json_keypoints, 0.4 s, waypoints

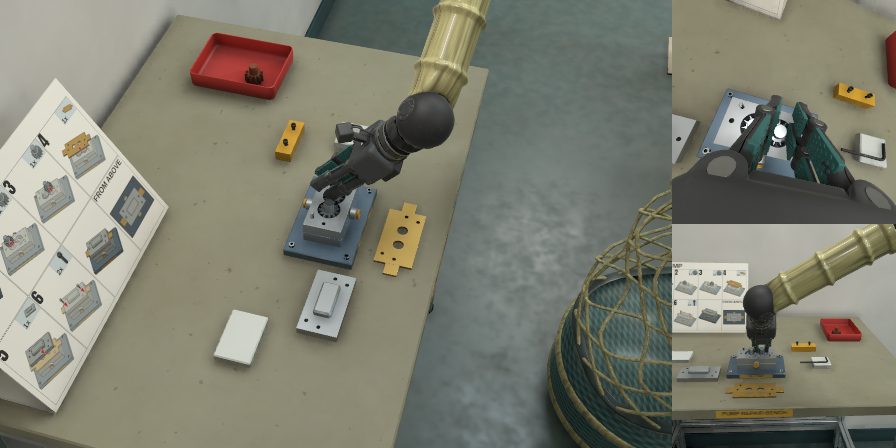R 858 58 89, 61 -22 -76, -34 -94 0, 17. Camera 931 1039 1132, -6 -65 -76, -100 8 0
{"arm": {"points": [784.6, 84.4, 180.9, 864.1, 75.7, 89.5, 851.4, 40.6, 89.4]}}

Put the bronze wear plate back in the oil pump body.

{"arm": {"points": [784.9, 84.5, 187.5, 866.9, 82.8, 96.1, 849.1, 33.6, 96.0]}}
